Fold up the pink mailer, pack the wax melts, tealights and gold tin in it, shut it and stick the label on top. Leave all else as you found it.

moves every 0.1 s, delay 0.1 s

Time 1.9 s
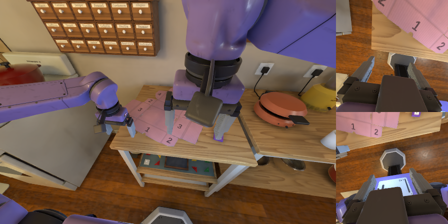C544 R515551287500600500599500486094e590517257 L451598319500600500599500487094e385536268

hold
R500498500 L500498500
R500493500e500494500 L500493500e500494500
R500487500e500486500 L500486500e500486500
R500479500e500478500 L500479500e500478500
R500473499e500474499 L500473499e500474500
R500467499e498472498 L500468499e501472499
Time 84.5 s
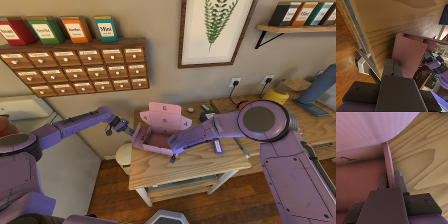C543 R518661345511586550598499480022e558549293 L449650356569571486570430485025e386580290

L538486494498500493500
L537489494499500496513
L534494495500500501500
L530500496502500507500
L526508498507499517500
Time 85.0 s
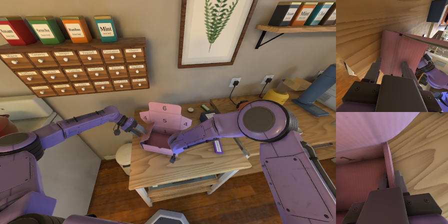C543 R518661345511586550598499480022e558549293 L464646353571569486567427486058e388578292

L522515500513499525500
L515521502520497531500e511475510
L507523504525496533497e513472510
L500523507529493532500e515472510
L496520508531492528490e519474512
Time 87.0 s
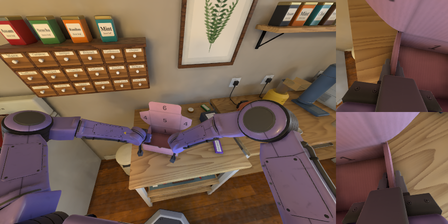C543 R518661346512586550598499480022e558549293 L467659356508584553598502481013e399565301

hold
hold
R500507502 L498512504500498503507
L498516505
L499518505500498503507
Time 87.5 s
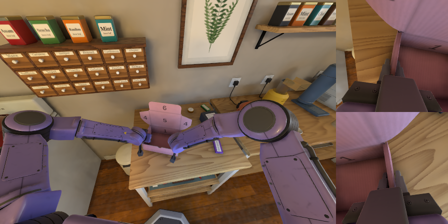C543 R518661346512586550598499480022e558549294 L467660357508585553598503481015e399565302

L499519506
L499518506
L499517506501499501507
hold
hold
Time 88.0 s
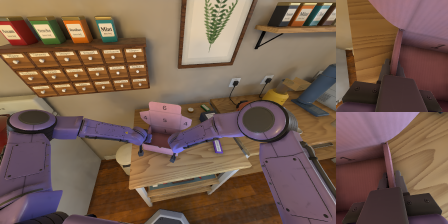C543 R518661347512586550598499479022e558549294 L467661357506586551598504482015e400566303

R500507502
L499515507503499501510
L499515507503499501507
hold
hold
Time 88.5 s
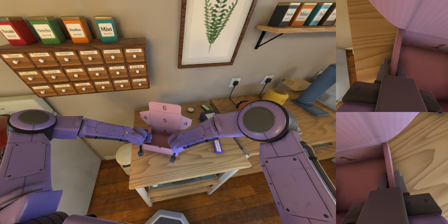C543 R518661347512586550598499479022e558549294 L467661357506586551598504482022e401566303

hold
hold
R499482496 L499487501503500499500
R500457490501501500500e508464483 L498460493502501498519
R508436485500500500500e522450475 L495436479500501498500
R520435480498500500521e537453472 L489431459495499500538e466473462
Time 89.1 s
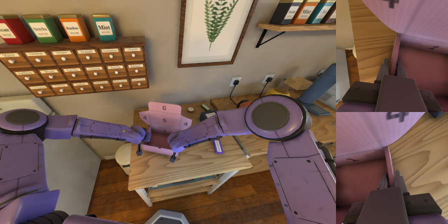C544 R519649341512586550598499479022e561539286 L466650351508586550598502480041e395560294

R541453482494498501500e554468475 L481448438482497503500e469479462
R560475490490497502524e567486477 L477469424470496505500e474486466
R573493499486496503500e575501479 L474485416461496506500e479492470
R577499502485496503500e575511477 L475491418461496505500e482496474
R577499501486496502500e570517474 L482494440472498504500e489499484
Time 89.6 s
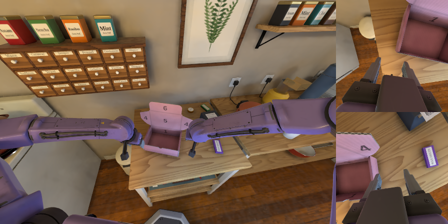C544 R543637338507592538599499484063e589532276 L456636321502599513599500485060e382554280

R576499498487496502500e563521472 L491496468485499502500
R575502498486496502500e554525474
R572511501486496503500e543528480 L500500499
R556532504489497502500e526530495
R536549505e511531509
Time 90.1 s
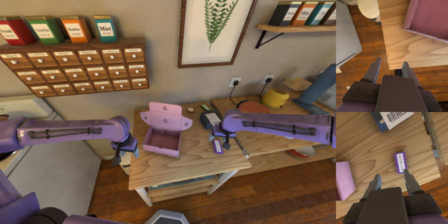C544 R573638339502598520599500490063e610541267 L454635313500600501599500486060e381554279

R516542503
R505522502
hold
R500500500500500500500
R500500500
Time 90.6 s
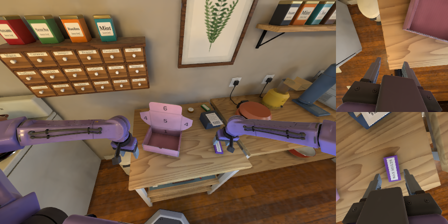C544 R580651339502599517600500490063e613549270 L454634313500600500599500486060e382554279

hold
hold
hold
R499500499 L499500499
R499500498 L499499497
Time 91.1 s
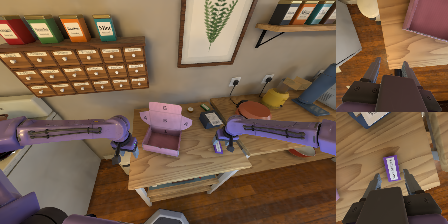C544 R579651340502599517600500490063e613549270 L454634313500600500599500486060e382554279

hold
hold
hold
R500501501500500500497
R501510502
R502520504500499500497
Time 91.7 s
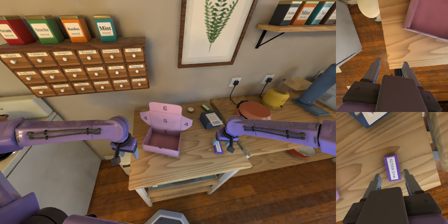C544 R579651339502599517600500490060e612549270 L454634312500600500599500486060e381554278

R502529505
R502529506500500500497
R501523504
R501515502501500500497
R500507501
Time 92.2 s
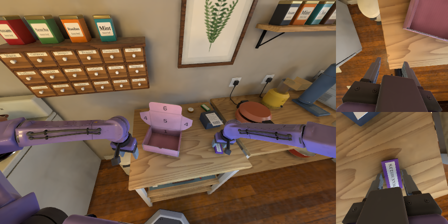C544 R580662341501599516600500491051e610555275 L454634312500600500599500486060e381554278

R500502500501500500497
R500500500e502504500
R500500500500500500497
hold
R500500500500500500497
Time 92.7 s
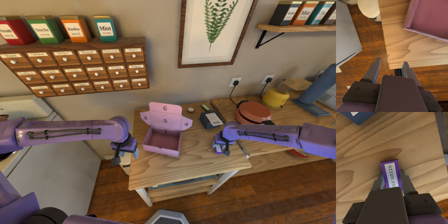C544 R580663341502598517600500491045e611556275 L454634312500600500599500486060e381554279

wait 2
R500500500500500500497
R500498500
R500488498
R499476496
R499467494
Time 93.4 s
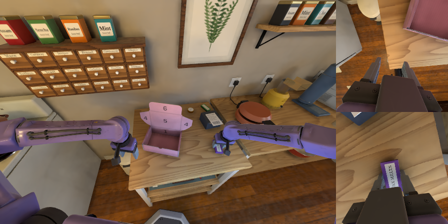C544 R580660341502598517600500491044e611554273 L453634312500600500599500486060e381554278

R499467493
R500477495
R500489498
hold
hold
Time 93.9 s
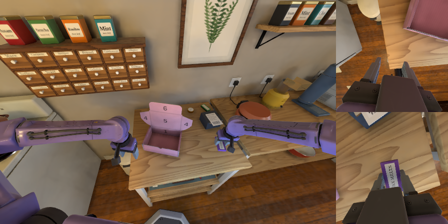C544 R580651339502598517600500491044e612549270 L454634313500600500599500486060e381554279

hold
R494476496e502490491
R485454493e501480485
R464449491500501500500e491473491
R445465489500502500500e476474506
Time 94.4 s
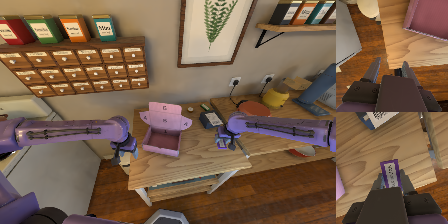C544 R575639338502598518600500490044e612543266 L453634313500600500599500486060e381554279

R430483489499503500500e463476520
R425492491499503500500e456480525
R425497495499503500500e451486528
R425500500500503500500e447493529
R426502508501503500500e443500530
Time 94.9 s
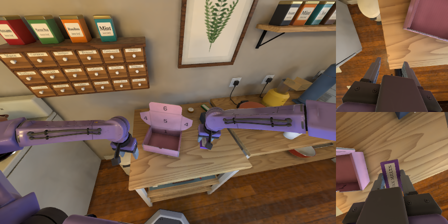C544 R543635334503599516599499486044e593535277 L454634312500600500599500486060e381554278

R426504514501503501500e441507529
R427506519500503501500e441514527
R428509521500503501500e441520525
R435521519e444528523
R446537516501502501500e449536521
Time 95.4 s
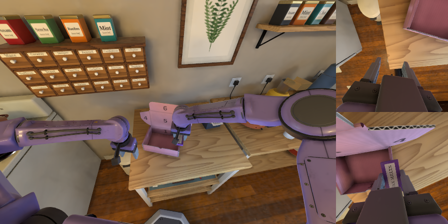C544 R512638342504599516598499481044e567541289 L454634312500600500599500486060e381554278

R467556510e462542518
R485564506e474541514
R498553502e487532510
R502533501
R502514501
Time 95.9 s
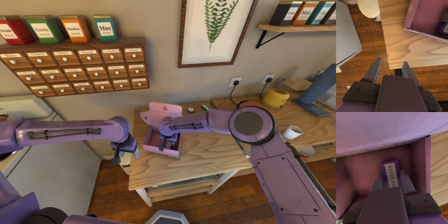C544 R503661344504599516598500480044e555557294 L454635312500600500599500486060e381554278

R501506501
hold
R501501501
hold
hold
hold
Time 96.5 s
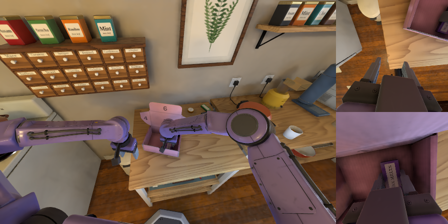C544 R503663345503599517598500480044e555558295 L454635313500600500599500486060e381554279

hold
R502501500
hold
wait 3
R500501500500500500513
hold
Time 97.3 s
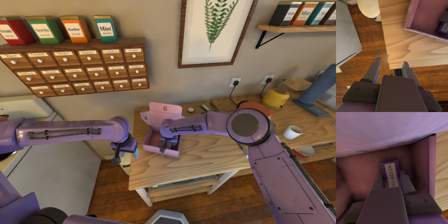C544 R503663345503599517598500480055e555558295 L454635313500600500599500486060e381554279

R500500500
hold
R500484500
R500458500
R507437496499500500500e520461488
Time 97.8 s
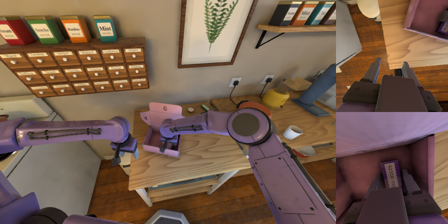C544 R503658345503598517598500480057e556555294 L454635312500600500599500486060e381554278

R519433485e532455483
R536447473497499500500e545457479
R552467462496499501500e553463476
R562485455494498501503e559472474
R566495451494498501500e561479471
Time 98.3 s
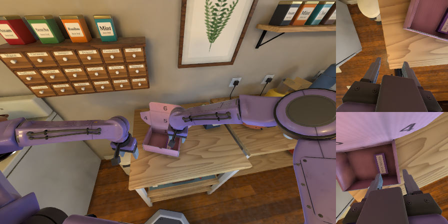C544 R519637333502599514598500481058e575536285 L454634313500600500599500486060e381554279

R566497450494498500500e561484467
R567497450494498500500e561489462
R567497450494499500500e561494456
R567497450494499500500e561499450
R567497450494499500500e559506443
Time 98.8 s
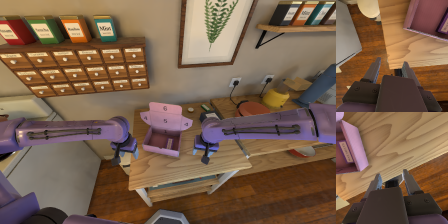C544 R545635314501600507599500484060e597532271 L454634312500600500599500486060e381554278

R567496450493498500500e558512435
R553497459494498500500e545515443
R531499474e525511465
Re508504488
hold
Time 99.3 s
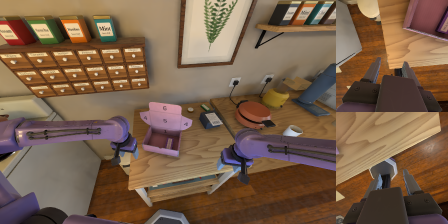C544 R567634297500600500599501486060e619536247 L453634313500600500599500486060e380554279

hold
hold
B500500501
B500500505
B500500511
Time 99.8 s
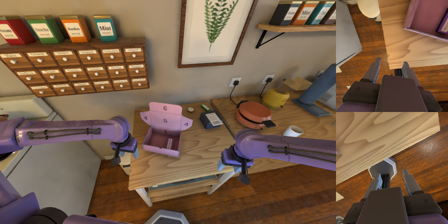C544 R568634297500600500599500486060e619536247 L453634313500600500599500486060e381554279

B500500519
B500500526
B500500532
B500500538
B500500544
